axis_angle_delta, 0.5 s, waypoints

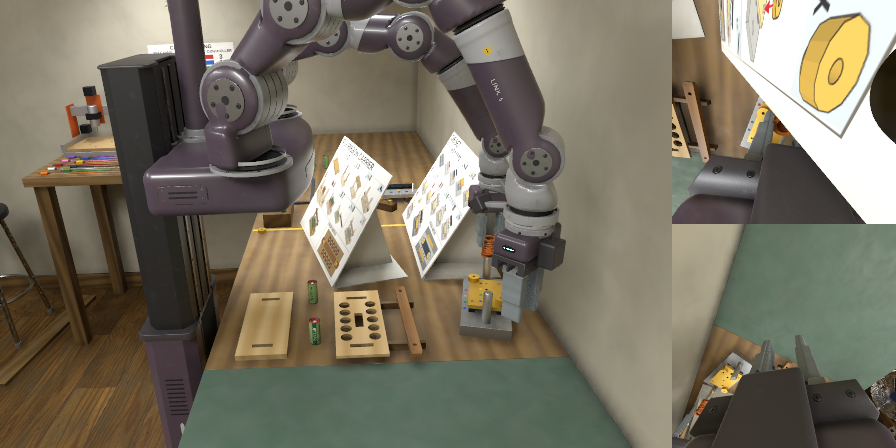R 452 -345 1078, 0 1 -100, -75 -66 -1, 32. L 532 62 994, 0 0 -100, 100 -2 0, 29. Base. Camera 188 -994 1488, 0 92 -39, 100 -2 -3

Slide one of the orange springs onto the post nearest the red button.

right position: 0.0 0.0 0.0
left position: 0.0 0.0 -1.2; rotation: -0.64 -0.77 0.03 0.3; gripper: 1.8
base: 0.0 0.0 0.0
